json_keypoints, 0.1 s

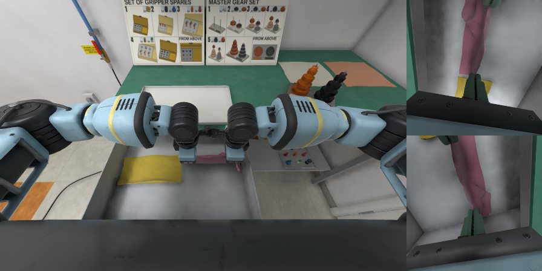R 439 -94 783, 7 0 -100, 100 -3 7, 2. L 436 44 783, 5 -1 -100, -100 2 -5, 2. Base. Head 0 54. Camera 207 0 1238, 58 0 -81, 0 -100 0
{"right": {"points": [430.4, -93.6, 902.3, 427.8, -93.4, 781.9, 449.6, -93.9, 783.4]}, "left": {"points": [429.6, 44.8, 902.7, 425.1, 44.0, 782.3, 447.1, 43.6, 783.5]}, "base": [0.0, 0.0, 0.000], "head": [-0.001, 0.950]}

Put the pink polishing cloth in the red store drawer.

{"right": {"points": [417.2, -91.6, 897.3, 416.6, -91.4, 776.8, 436.6, -91.9, 778.4]}, "left": {"points": [414.3, 46.9, 898.5, 412.9, 46.1, 778.1, 432.9, 45.6, 779.6]}, "base": [0.1, -0.3, 0.000]}
